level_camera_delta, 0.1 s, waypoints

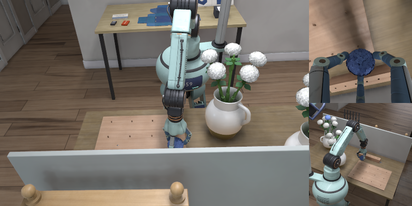R 42 845 762, 0 100 -1, 65 0 -76, 65, tips 0 -40 147, 35 21 147, -35 20 147. Base. Camera 930, -4 63 78, 100 6 0

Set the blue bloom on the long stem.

R500494500501500499485t500507498i491495498m508495498 B501499500
